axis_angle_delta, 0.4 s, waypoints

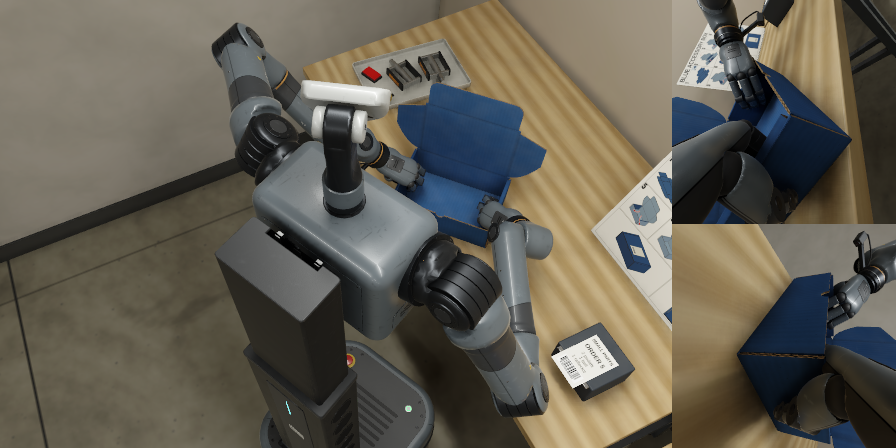R 510 -92 832, 69 10 -72, -14 99 1, 6, tips 16 47 123, 25 68 123, 6 70 124, -15 72 121. L 448 154 836, 39 10 -91, -27 96 0, 8, tips 17 -35 121, 25 -60 125, 6 -60 125, -14 -60 120. Base. Camera -396 -409 2219, 39 38 -84, 65 -76 -5

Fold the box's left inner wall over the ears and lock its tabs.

right position: -0.2 -0.1 -1.1; rotation: 0.10 -0.92 0.37 1.6; gripper: 0.0; thumb: 0.3 1.2 -0.5; index: 0.0 -0.4 -0.1; middle: 0.0 -0.3 0.0; ring: 0.0 -0.1 0.0
left position: 0.5 0.0 -0.8; rotation: 0.27 -0.96 -0.01 16.1; gripper: 0.0; thumb: 0.4 -1.0 -0.3; index: -0.1 1.3 -0.5; middle: 0.0 0.9 -0.5; ring: 0.0 0.2 0.0
base: 0.0 0.0 0.0
